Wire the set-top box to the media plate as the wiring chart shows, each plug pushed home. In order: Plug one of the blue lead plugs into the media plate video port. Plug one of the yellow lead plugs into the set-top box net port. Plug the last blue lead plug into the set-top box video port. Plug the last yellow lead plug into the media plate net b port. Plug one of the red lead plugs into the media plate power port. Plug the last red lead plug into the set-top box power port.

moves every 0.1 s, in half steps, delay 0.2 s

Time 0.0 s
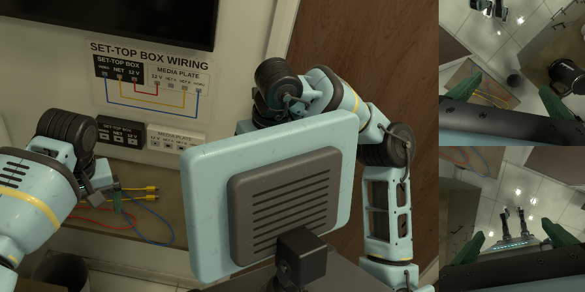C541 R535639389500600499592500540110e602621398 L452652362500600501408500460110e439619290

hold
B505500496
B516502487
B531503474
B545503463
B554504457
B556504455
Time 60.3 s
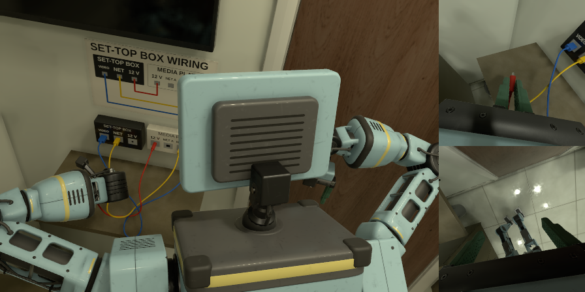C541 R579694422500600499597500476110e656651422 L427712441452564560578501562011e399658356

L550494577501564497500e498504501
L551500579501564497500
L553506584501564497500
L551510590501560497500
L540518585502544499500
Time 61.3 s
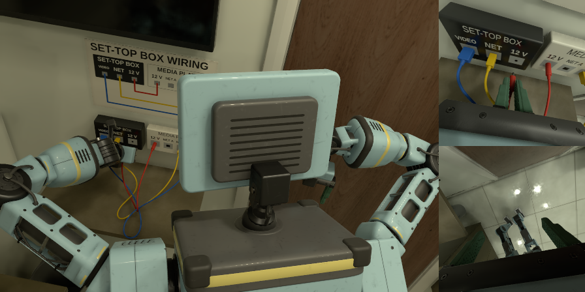C541 R580694423500600499597500476110e656651422 L448715481512565575599500485011e408652376

hold
hold
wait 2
L499500503
L501498508
L504498509
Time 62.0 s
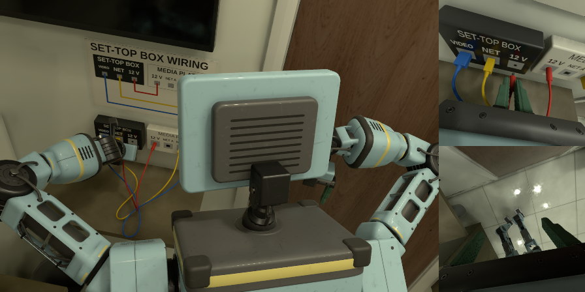C541 R580694422500600499597500476110e656651422 L448715482512565575599500485011e408653377

L504498511
L503498512
L500498511
L500500511
L503500512
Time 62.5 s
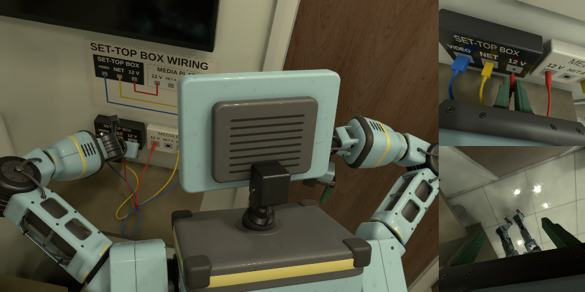C541 R580694422500600499597500476110e656651422 L449715485512565575599500485011e410652379

L503500512
L503500512
L501500514
L500500517
L501500519
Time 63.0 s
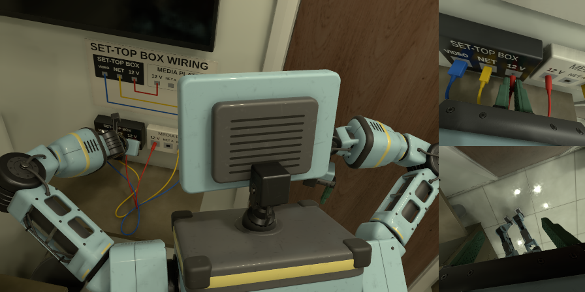C541 R579694422500600500597500476110e656651422 L450715487512565575599500485011e412651382

L502502521
hold
hold
hold
L499502507
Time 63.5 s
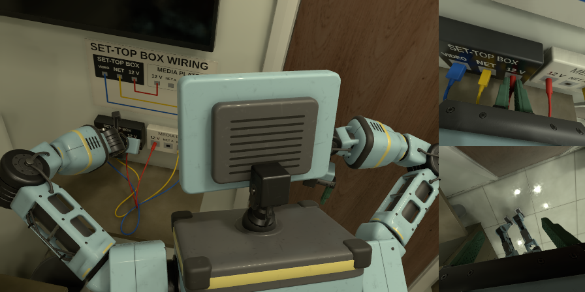C541 R579694422500600500597500476110e656651422 L450715489512565575599500485011e413650383

L499502503500500500514
L500502500
hold
L499498498
L499496496
L497486482
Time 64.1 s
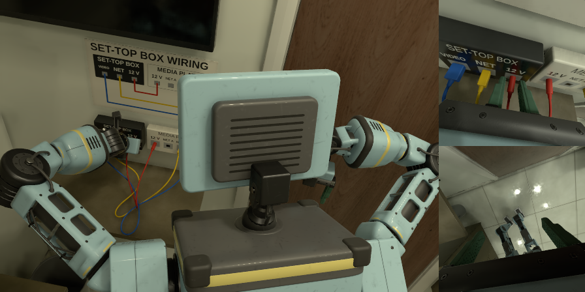C541 R580694422500600499597500476110e656651422 L450715489512565575599500485025e413650383

L493474462
L492458447e475490443
L493448445e475490437
L494446453
L493450462502500499520
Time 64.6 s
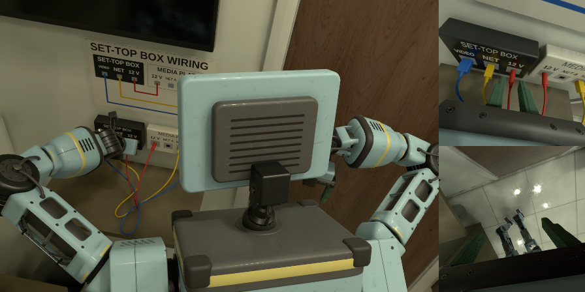C541 R579694422500600499597500476110e656651421 L448706478512565575599500485025e408648372

L494456470
L497466477
L499482487
hold
hold
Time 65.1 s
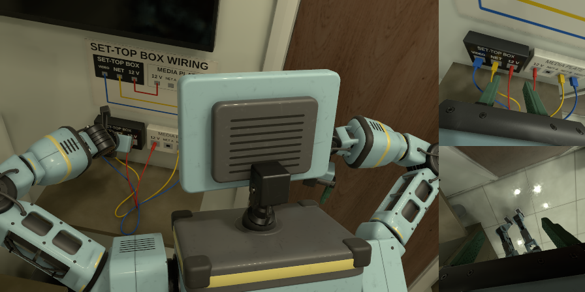C541 R580694422500600499597500476110e656651421 L447696471512564576599499485045e406646362

hold
hold
hold
hold
hold
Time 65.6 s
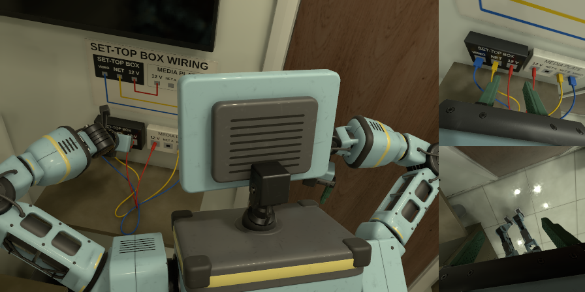C541 R580694422500600499597500476110e656651422 L447696471512564576599499485045e406646362

hold
hold
hold
hold
hold
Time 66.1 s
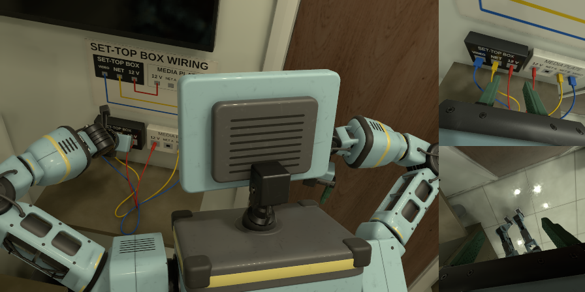C541 R580694422500600499597500476110e656651422 L447696471512564576599499485045e406646362

done
